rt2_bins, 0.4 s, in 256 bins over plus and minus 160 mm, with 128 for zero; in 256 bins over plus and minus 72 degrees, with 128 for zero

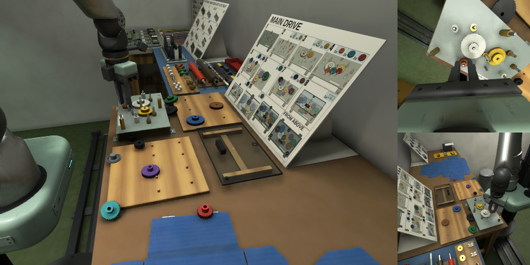R 305 236 54, 0 0 -100, 60 -80 0, 18. Base. Camera 363 -484 362, 19 83 -53, 97 -24 -2

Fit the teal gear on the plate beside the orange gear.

0 128 128 147 128 128 128 214 128 128 128
